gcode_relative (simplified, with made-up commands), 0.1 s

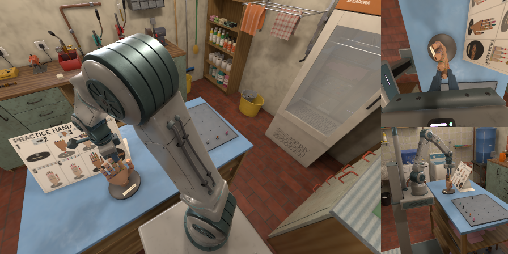R 439 208 229, 0 0 -100, 100 2 0, 15. Base. Camera -8 110 777, 58 -35 -74, -51 -86 0

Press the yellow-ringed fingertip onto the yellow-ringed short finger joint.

G91 G1 X-0.2 Y0.4 Z-3.3 A0.0 B0.0 C0.0 S0.0
